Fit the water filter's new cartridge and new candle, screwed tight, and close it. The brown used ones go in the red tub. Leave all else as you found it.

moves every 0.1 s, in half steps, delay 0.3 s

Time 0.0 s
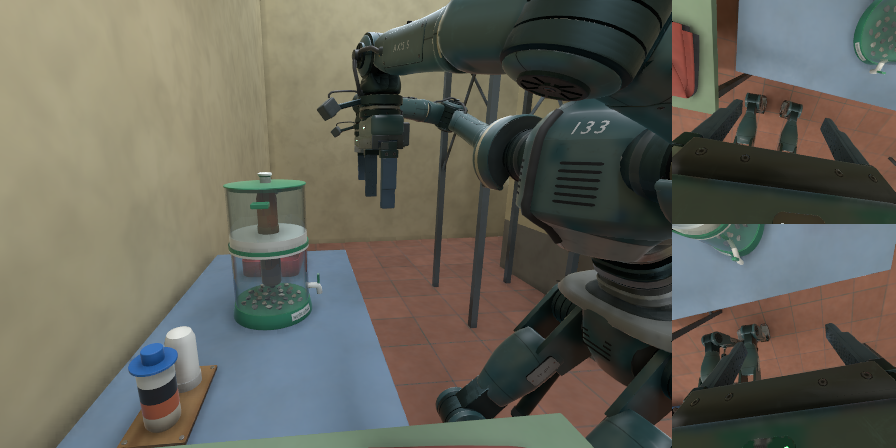C513 R522526494500600501490499599110e591479521 L518523386500600500490500599110e545481317

hold
R500494500 L500494500
R500482500e500482500 L500482500e500482500
R500464500e500464500 L500464500e500464500
R500452500e500454500 L500452500e500454500
R500448500e499452498 L500448500e501452502
R500452500e499454498 L500452500e501454502
R500458500e500458500 L500456500e500458500
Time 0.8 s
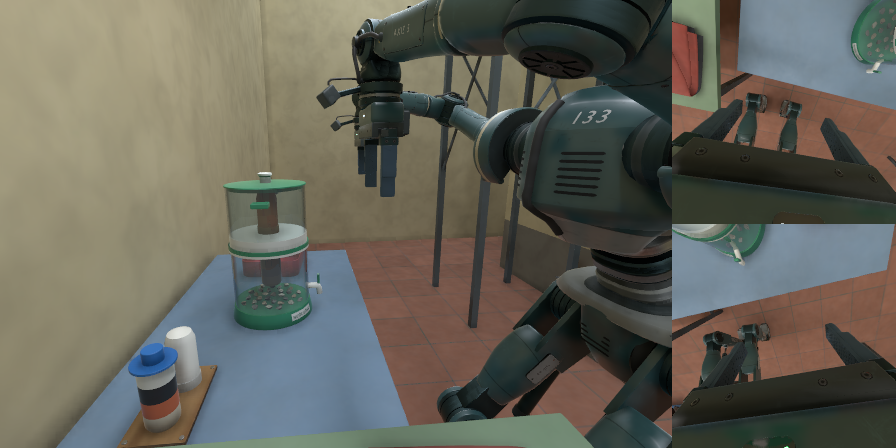C513 R522519494499600501490499599110e591473521 L518516386500600500490500599110e545474318

R500466500e501462502 L500466500e499462498
R500478500e499470503 L500478500e498470496
hold
hold
hold
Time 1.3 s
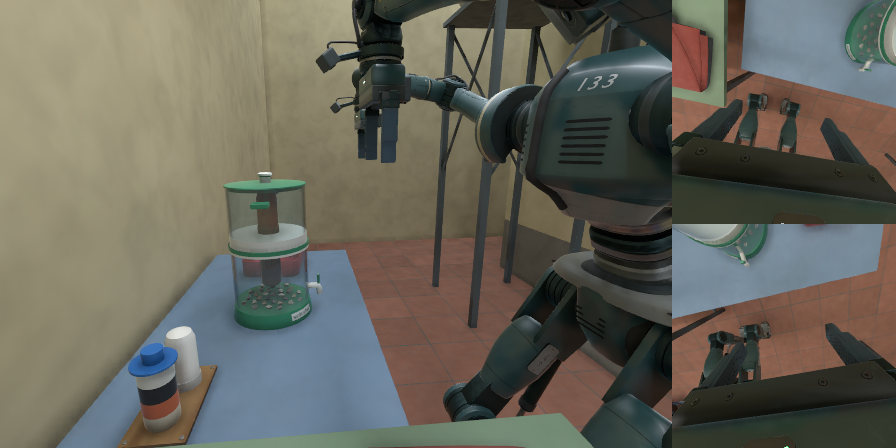C513 R522509494500600501490499599110e591462521 L518505386500600500490499599110e545464317

hold
hold
L498500496502508499460
L497500493503518501460
L496500486504528500460
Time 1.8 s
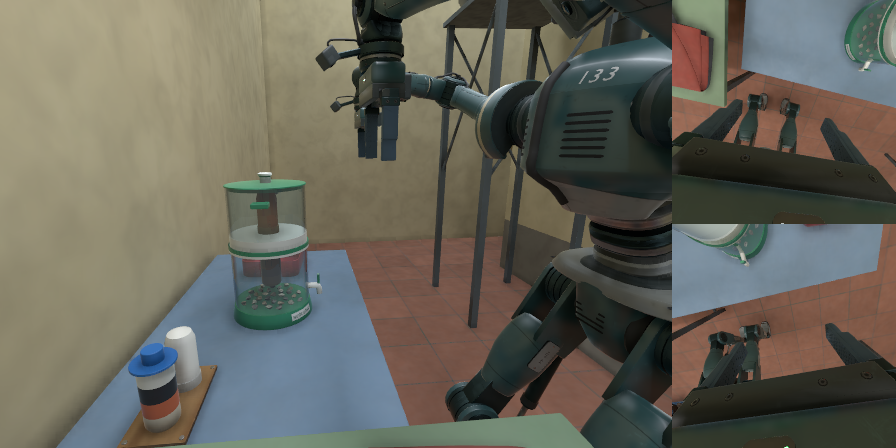C513 R522509494500600501490499599110e591462521 L518505386500600500490500599110e545463317

L495500483505534502465
L491500480505536502500
L491500480505538502500
L494500481505538502500
L494500481506538504500
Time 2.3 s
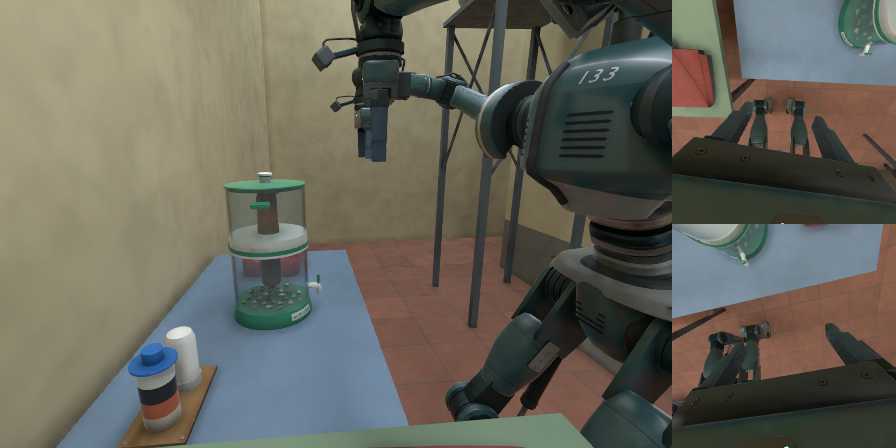C513 R522509494500600501490499599110e591462521 L517505383499600504515496599074e546466313

L494502481506538504500
L494500481506538504500
L494500481506538504500
L492500482506538504500e508506479
L491500480507538506500
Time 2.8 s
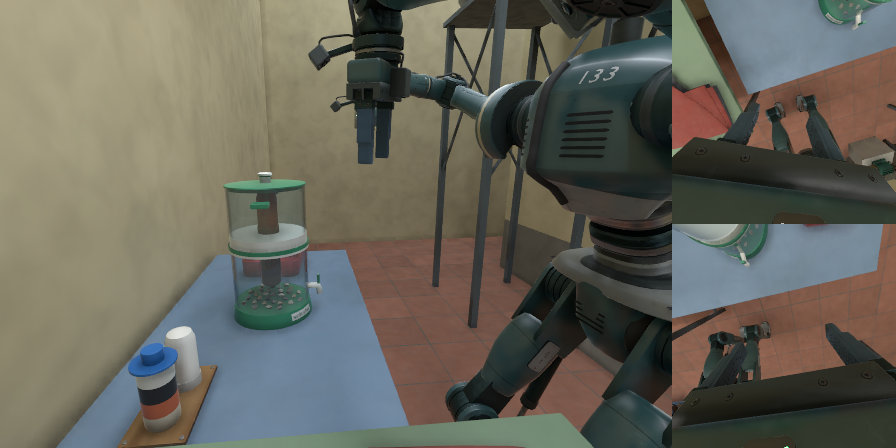C513 R522509494500600501490499599110e591462521 L515506378499599510549492587066e547471306

L493500479505538507500
L494500481505538507500
L492500482505538507500
L492500482505538507500
L494500481505536507500
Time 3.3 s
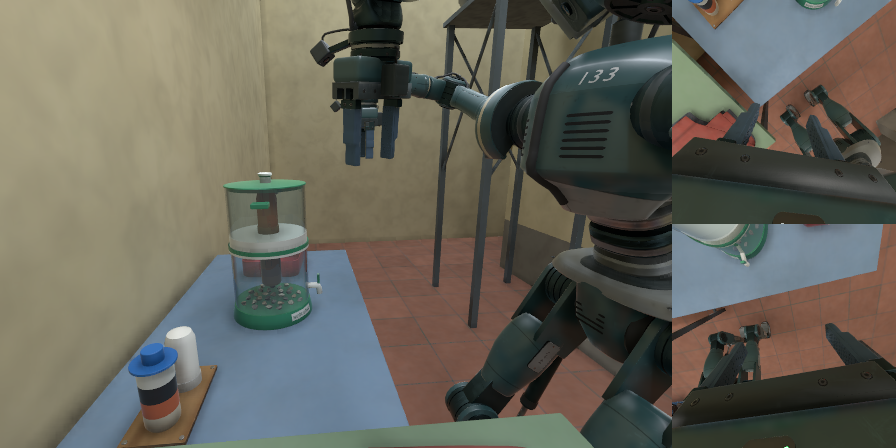C513 R522509494500600501490499599110e591462521 L514506372498599516576491564066e549474300

L494502481506536508500
L494502481506538508500
L494500481506538508500
L492500482504536509500
L494500485504530509500
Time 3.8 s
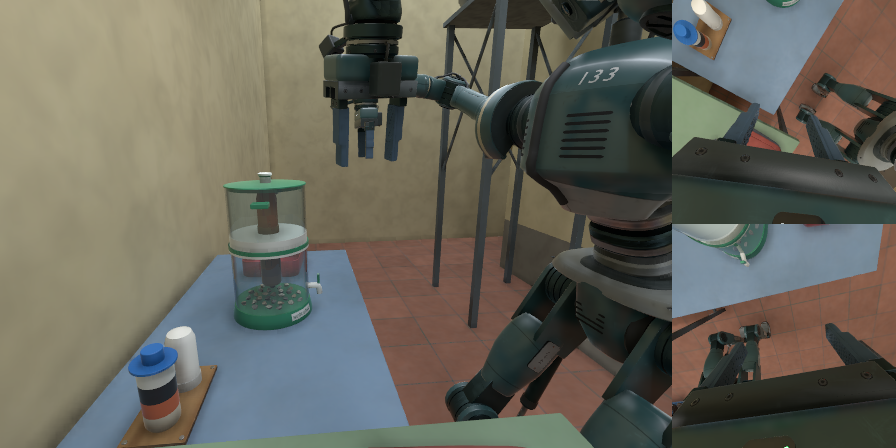C513 R522509494500600501490499599110e591462521 L512506367498598522594495533066e551478296

L495500489502522506500
hold
L499500498501502502500
hold
L502500499500500500500
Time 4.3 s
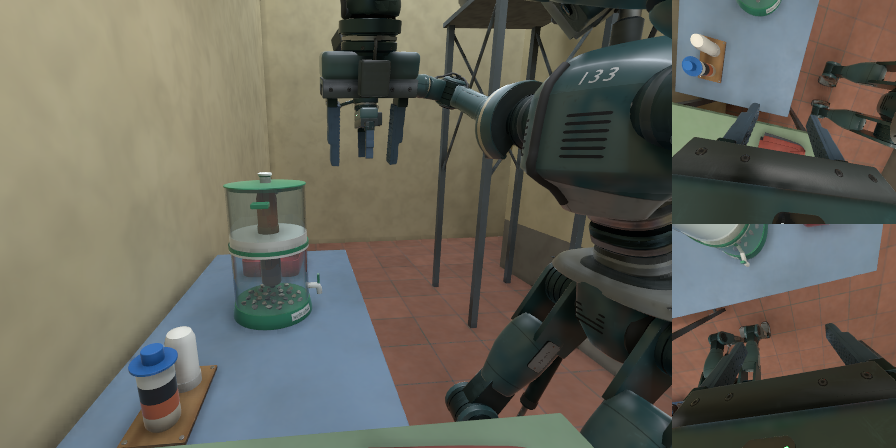C513 R522509494500600501490499599110e591462521 L510506364498597525599500510066e552480293

hold
hold
R501502502498498501500
R502502504494498502500
R502504506492496501500e510516509
R503506507490494502500e512516508
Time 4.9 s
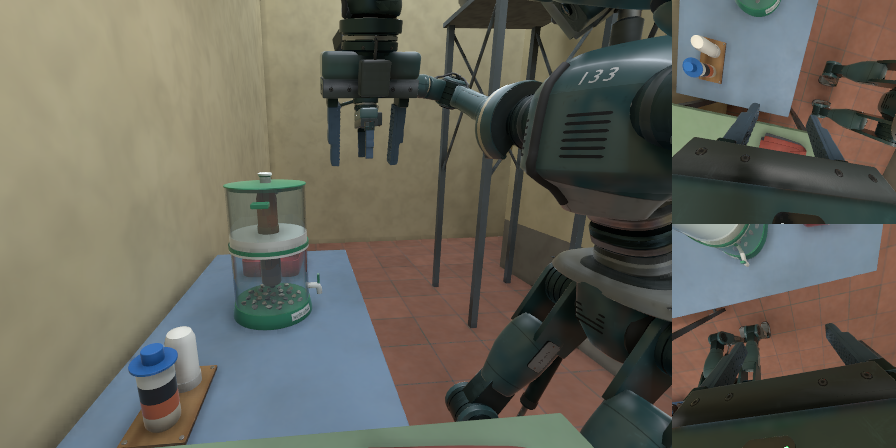C513 R522509494499600500489500599110e591462522 L511506363497597526599500510066e552481293

R503508507486492504500e515524511
R504512505484492504500e514538513
R501514502483488505500e510542513
R498518496483486505500e507546512
R497520493481482506500e500554511
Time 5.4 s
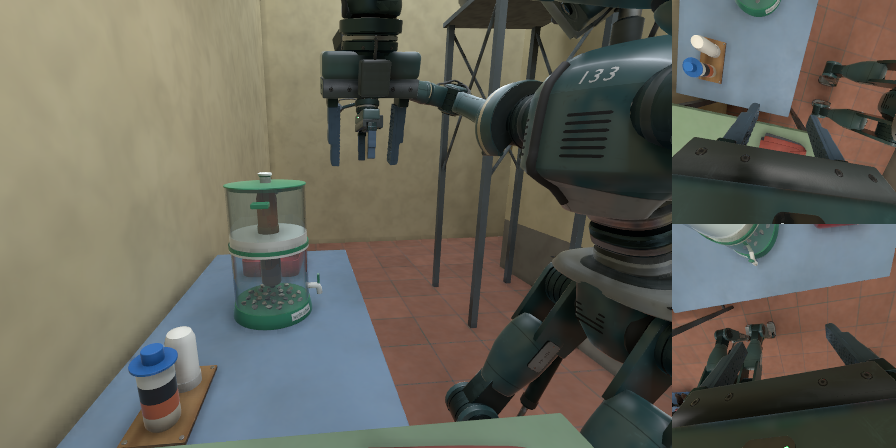C513 R522511495497599489484510598110e595469524 L511506364497597526599500510066e552480293

R492524486481478506500e493562509
R488524477480474509500e483562507
R484524468480472509500e475560502
R477520457482468510500e467562499
R475518447483464512500e456558493
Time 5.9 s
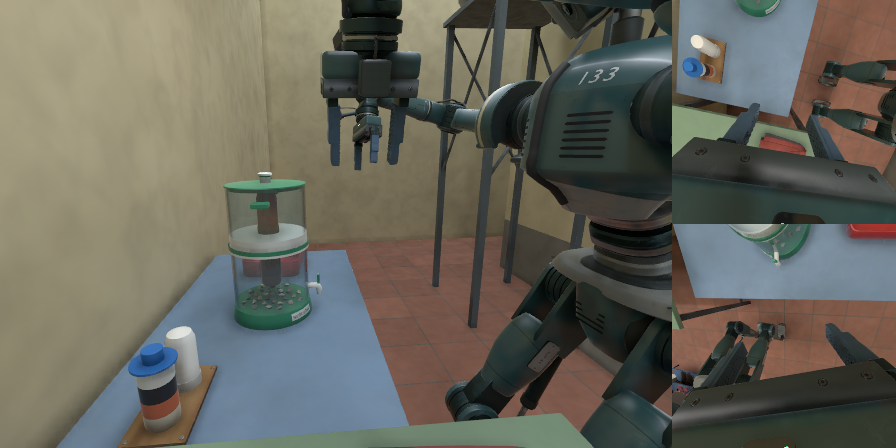C513 R521517492495595471465526590110e594484527 L511506364497597526599500510066e552480293

R471512436486460513500e446550486
R469504428488456514500e438538481
R467496423491454515500e431528475
R470490419494454516500e426522469
R473486420496454517500e432512468
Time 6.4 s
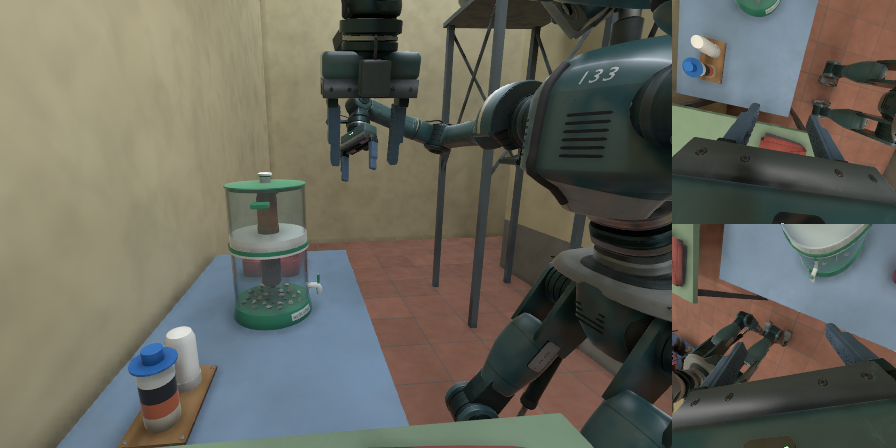C513 R514521477498590456434532568110e581498524 L511506364497597525599500510066e552480293

R475482421501454517500e430498464
R479478424505456517500e432488462
R481474425507458517500e435482460
R486472432509460516500e442472462
R488472442511462515500e449472461
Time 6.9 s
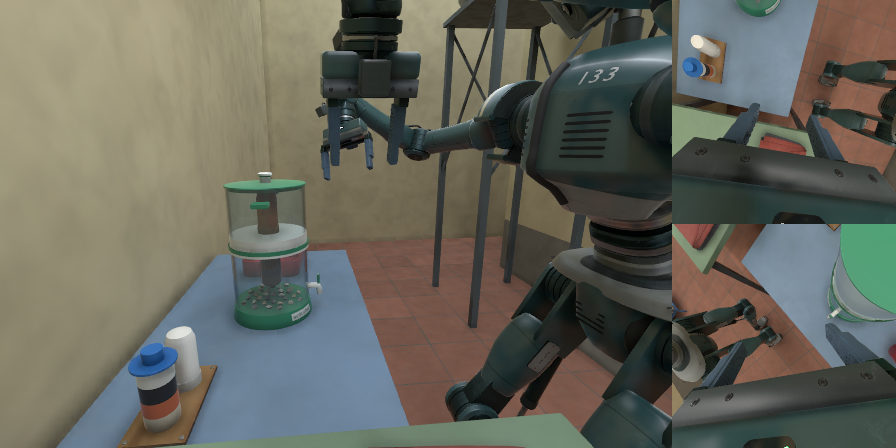C513 R506516454505590457406519529110e562500515 L511506364497597525599500510066e552480293

R491472449513466514500e456470464
R494476455513472514500e465468469
R495478463512478512500e472470475
R496482471508480509500e479474476
R498486479508486508500e487478484
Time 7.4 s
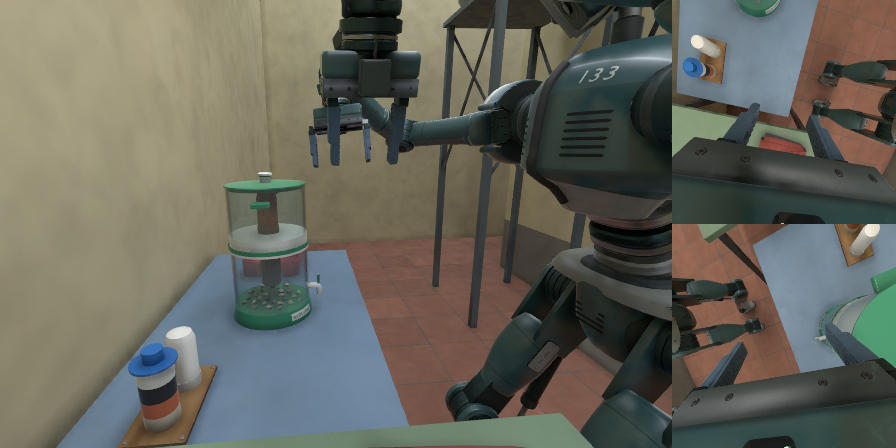C513 R504509441505594467400506502110e549492505 L511506364497597525599500510066e552480293

R498490486507490506500e490484487 Le502496499
R499494492503494503500
hold
R500500500
hold
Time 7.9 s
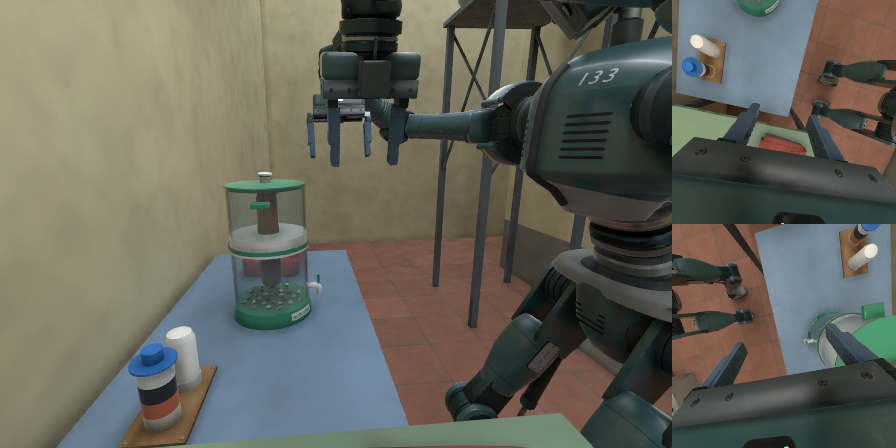C513 R503506435503597475401500490110e545487501 L511506364497597526599500510066e553480292

hold
B501499500
B502496500
L498500501 B505492501
B508487501
B511482501
B514478501
